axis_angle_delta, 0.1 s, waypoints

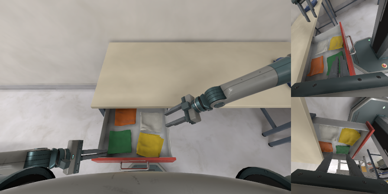R 396 -117 914, -3 64 -77, -100 0 3, 56. L 246 216 839, 22 -67 -71, -95 0 -30, 6. Base. Head 0 55. Camera 126 1 1510, 57 0 -82, 0 -100 0

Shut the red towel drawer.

right position: -0.1 -1.5 0.7; rotation: 0.63 0.65 0.44 0.4
left position: -1.9 -0.7 -0.6; rotation: 0.15 -0.99 0.05 3.2; gripper: 0.9
base: 0.0 0.0 0.0
head: -0.4 -0.2
